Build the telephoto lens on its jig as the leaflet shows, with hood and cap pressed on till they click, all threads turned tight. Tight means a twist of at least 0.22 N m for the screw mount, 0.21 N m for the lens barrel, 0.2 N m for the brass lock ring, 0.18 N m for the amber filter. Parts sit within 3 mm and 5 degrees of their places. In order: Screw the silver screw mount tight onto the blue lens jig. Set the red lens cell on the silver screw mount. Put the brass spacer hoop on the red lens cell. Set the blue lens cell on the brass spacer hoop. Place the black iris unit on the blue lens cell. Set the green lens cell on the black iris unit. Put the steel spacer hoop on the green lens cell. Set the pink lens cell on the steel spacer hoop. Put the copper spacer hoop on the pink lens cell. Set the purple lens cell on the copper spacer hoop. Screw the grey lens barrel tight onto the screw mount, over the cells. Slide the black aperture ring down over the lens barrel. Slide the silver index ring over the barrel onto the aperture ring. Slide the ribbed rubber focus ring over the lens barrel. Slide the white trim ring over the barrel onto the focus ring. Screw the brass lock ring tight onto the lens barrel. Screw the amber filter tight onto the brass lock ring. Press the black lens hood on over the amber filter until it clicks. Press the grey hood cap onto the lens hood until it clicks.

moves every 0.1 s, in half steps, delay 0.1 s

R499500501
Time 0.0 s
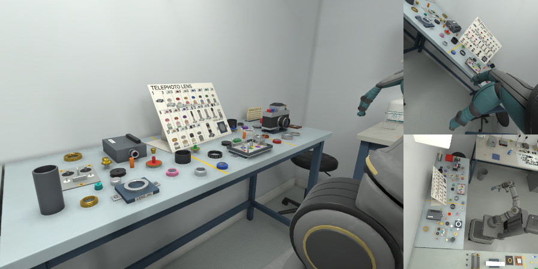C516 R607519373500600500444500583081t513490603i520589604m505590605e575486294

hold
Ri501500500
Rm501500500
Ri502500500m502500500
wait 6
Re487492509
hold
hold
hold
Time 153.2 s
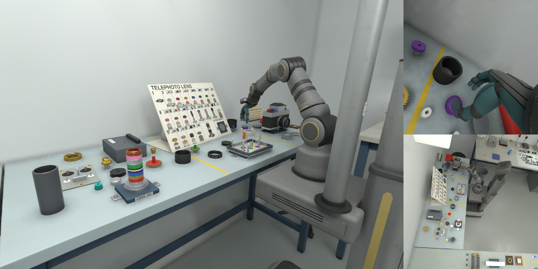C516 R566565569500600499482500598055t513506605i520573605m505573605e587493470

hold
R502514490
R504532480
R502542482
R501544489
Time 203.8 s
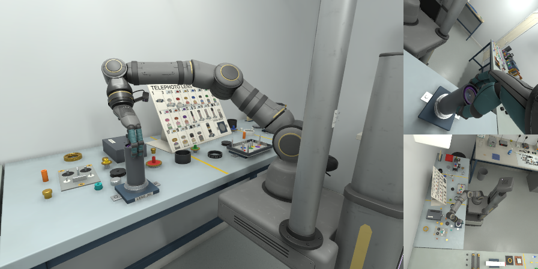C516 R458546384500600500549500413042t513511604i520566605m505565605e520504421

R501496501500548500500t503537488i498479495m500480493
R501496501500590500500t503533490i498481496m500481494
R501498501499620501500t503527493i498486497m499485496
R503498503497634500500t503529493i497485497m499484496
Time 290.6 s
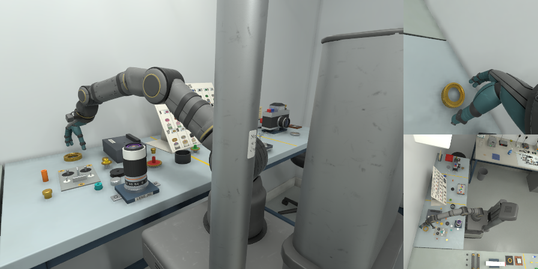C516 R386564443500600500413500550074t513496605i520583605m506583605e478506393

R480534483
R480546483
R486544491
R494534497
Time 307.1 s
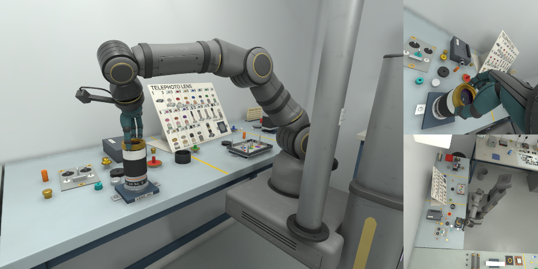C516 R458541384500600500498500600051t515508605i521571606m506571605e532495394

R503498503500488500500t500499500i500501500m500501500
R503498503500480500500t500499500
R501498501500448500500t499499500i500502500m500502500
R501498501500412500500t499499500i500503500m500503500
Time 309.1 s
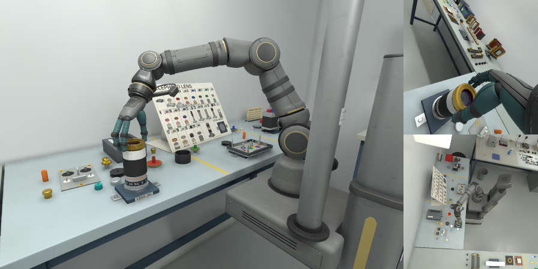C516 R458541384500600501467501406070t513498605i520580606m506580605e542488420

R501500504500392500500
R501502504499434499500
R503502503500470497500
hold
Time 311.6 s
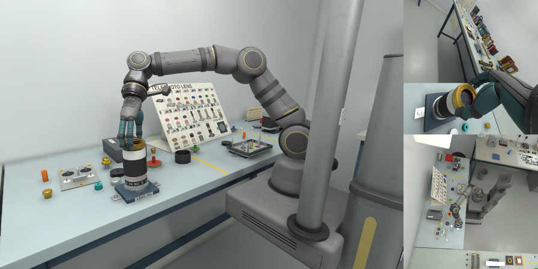C516 R458541384500600500469500405051t513506605i520570605m505571605e543487420

R501500504499634501500
R503498506500632503500
R503498506500626503500
R504498504499618501500
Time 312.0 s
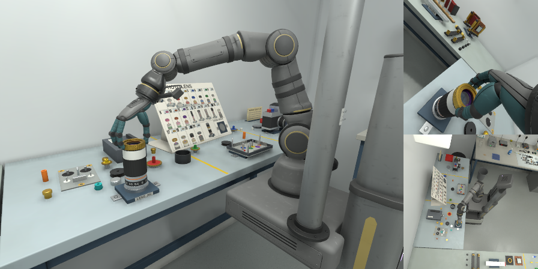C516 R458541384501600500417501445051t513507605i520570605m505571605e555481412

R503498503500616500500
R503498503500616500500t500526495
R501498504501622501500
R501498504501628501500
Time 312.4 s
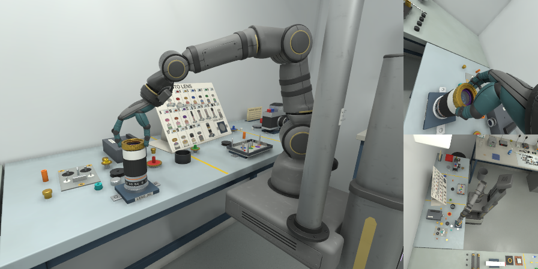C516 R458541384501600499400501509051t513508604i520571605m505572605e559479406

R501498504503632500500
R501498504503634500500
R503498503503636500500
R503498503503636500500
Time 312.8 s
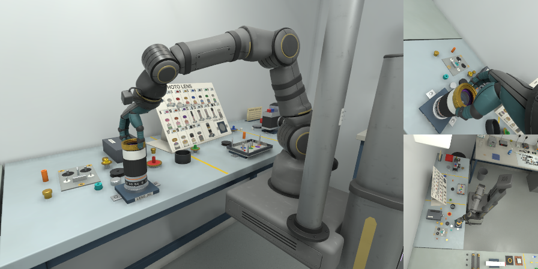C516 R458541384500600498432501574051t513507604i520571605m506572605e548483402

R504498502501616499500
R504498502501574499500
hold
hold
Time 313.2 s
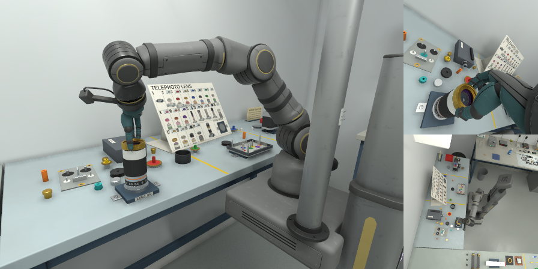C516 R458541384499600500493500600051t513507604i520570605m506571605e533494395

hold
hold
R504498502500496500500t499522497i499488499m500488498
R504498502500492500500t500509500i500495500m500495500
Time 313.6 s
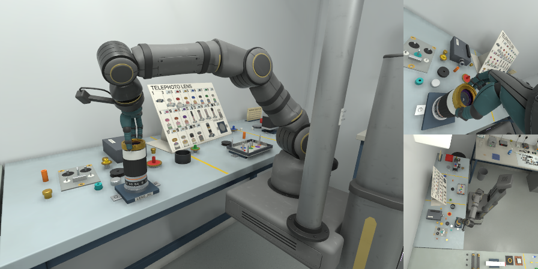C516 R458541384499600500498500600052t513507604i520570605m506571605e532495394

R504498502500488500500t500499500i500501500m500501500
R503498500499480499500t500499500m500501500
R501498501499448499500t499499500i499502500m500502500
R501498501500412500500t499498500i499502500m500502500
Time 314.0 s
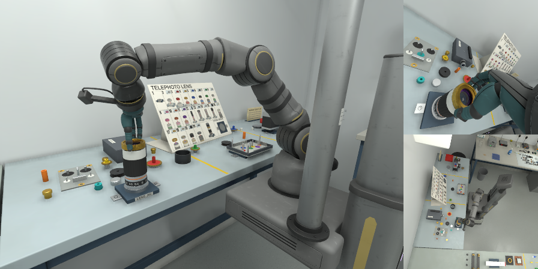C516 R458541384500600500490500600056t514504604i521572605m506573605e533494395

R501498501500384500500t499495500i500505500m500505500
R501498501501372501500t499492500i500508500m500508500
R501498501500368500500t499495500i500506500m500506500
R503498500500370500500
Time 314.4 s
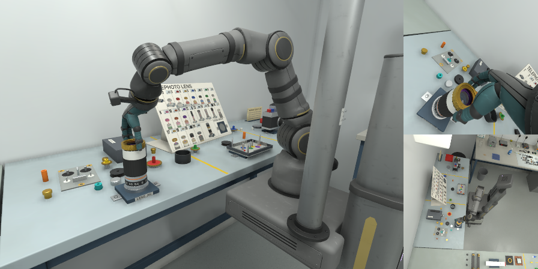C516 R458541384500600500433500574068t513498605i520579605m506579605e546484401

R503498503500374500500t500501500
R501498501499378501500
R498498504500382503500
R498496504498384504500
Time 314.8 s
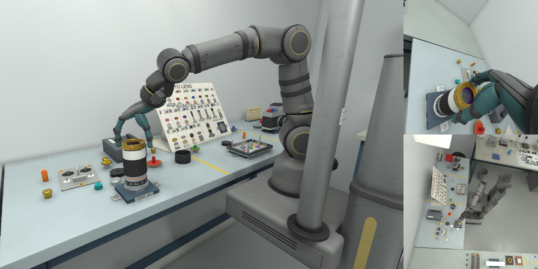C516 R459542384502600500401502511070t513498604i520580605m506580605e558480406

R496496504498382504500
R497496503497378503500
R496496501497372503500
R497496500497368500500
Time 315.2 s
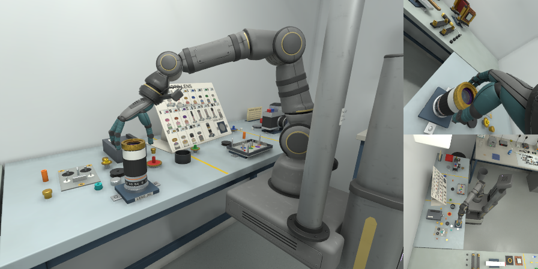C516 R459542384501600501416501446069t513498604i520580605m506580605e557480410

R499496501497368500500
R500496503497368500500
R501498504497368500500
R501498504499368501500
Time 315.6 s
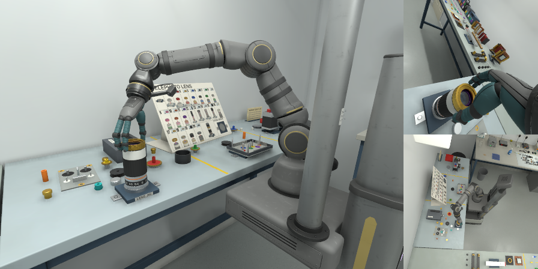C516 R458541384500600501476500403069t513498604i520580605m506580605e542488420

R501502504500392500500
R503502503500434500500
R503502503
hold
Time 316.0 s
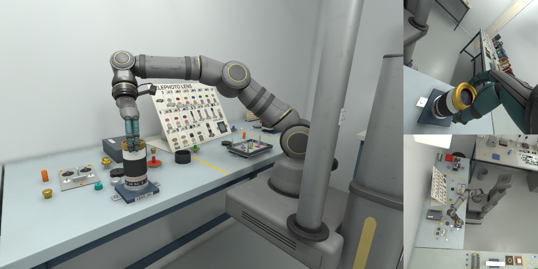C516 R458541384499600500532500405069t513498604i520580605m506580605e525502420

hold
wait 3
Rt500505500i500495500m500495500
hold
Rt500505500i500495500
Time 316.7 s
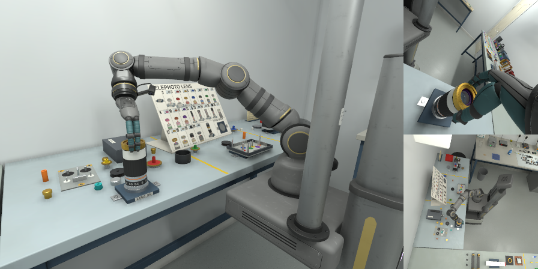C516 R458541384499600500533500406068t513499605i520579605m506580605e524503420

Rt500505500i500495500m500495500
Rt500505500i500495500m500495500
Ri500495500m500495500
Rt500504500i500498500m500498500
Rt500514499i499493500m500494499
Rt501525497i499488500m499489498
Rt502528495i499486499m499487497
R501498501500522500500t502529495i499484498m500485497
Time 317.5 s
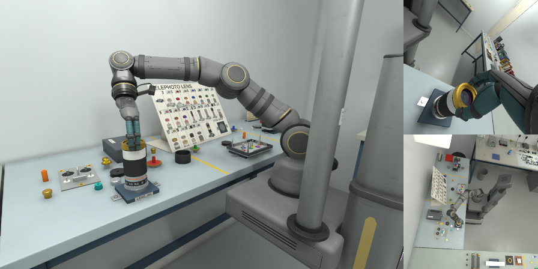C516 R458541384499600500533500406053t513507604i520572605m505572605e524503420

R500498500500562500500t502528495i498484498
R503496500500600500500
R501498501500624500500
R501498501500632500500
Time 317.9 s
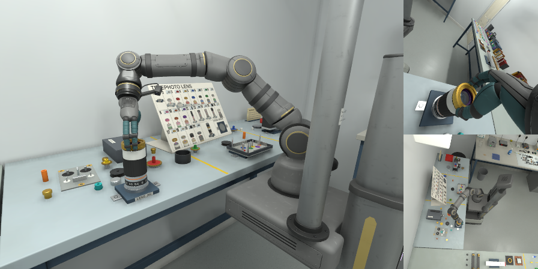C516 R458541384499600500506500400052t513507605i521571605m505571605e531496422

R501498501499634501500
R501498504499634501500
R501498504499634501500
R501498504499630501500
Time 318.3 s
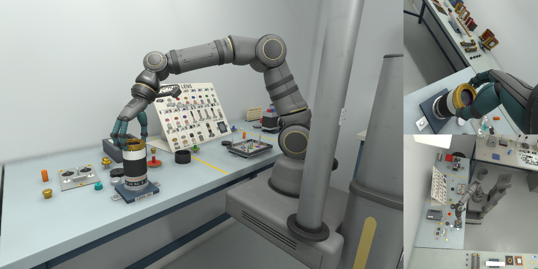C516 R458541384501600501429501430052t512507605i521571605m505572605e553481413

R503498503499624501500t504529494
R503498503501620501500
R501498501501618501500
R500498503501620501500
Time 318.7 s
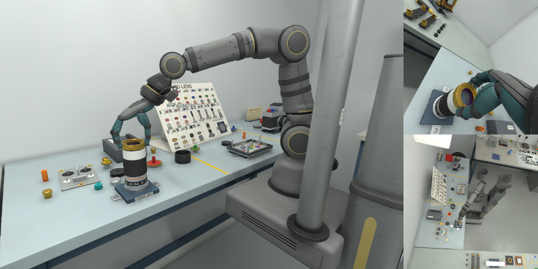C516 R459542384501600500401501486051t513508605i521572605m505573605e559479407

R500498503503626503500
R500498503503630503500
R500498503504634502500
R500498503503636500500
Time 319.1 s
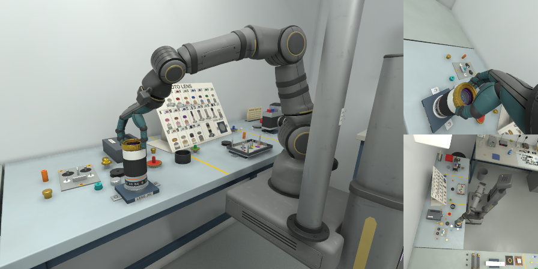C516 R459542384501600499421501561051t514509605i521572605m505573605e550482403

R500498503503636500500
R500498503503628500500
R503498503503590500500
hold
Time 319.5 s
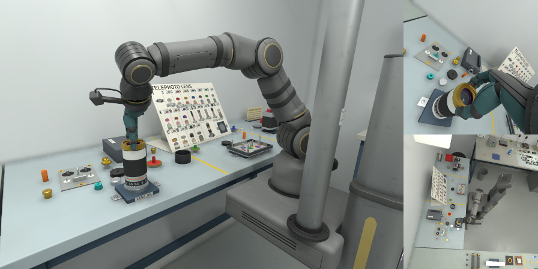C516 R458542384500600500484500599051t514508604i521571605m505572605e534493395

R503498503500518500500
hold
hold
Rt501528494
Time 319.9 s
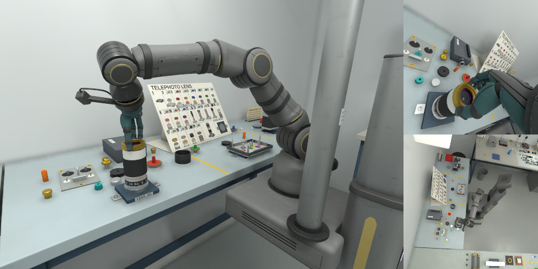C516 R458542384500600500498500600051t514508605i521571605m505572605e532495394

R501498501500498500500t500515499i498492500m500493499
R501498501500496500500t501500500i500500501m500499500
R501498501500492500500t500499500i500501500m500501500
R501498501500488500500t500499500i500501500m500502500
R501498501500466500500t500499500i500502500m500502500
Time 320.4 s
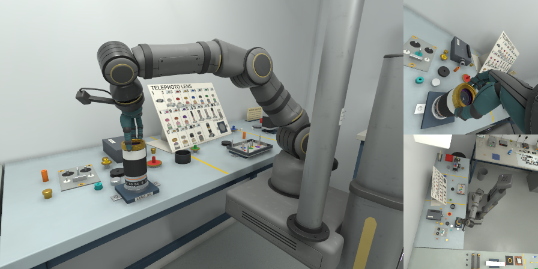C516 R458541384500600500495500600055t515505605i521573606m505573605e533494394

R500498503500430500500t500498500i500503500m500503500
R501498504500396500500t499492500i500508500m500508500
R503498503500378500500i499506500
R504498502500372500500t498495500i499503500m500504500
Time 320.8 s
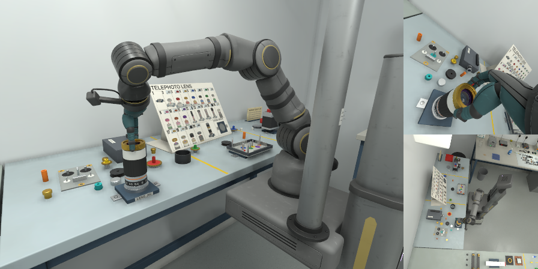C516 R458542384501600500464500593062t514503605i521577606m505577605e539488398

R503498500499370501500t499499500
R501498501499372501500m500499500
R501498501499376501500
R500498503499380501500t500501500
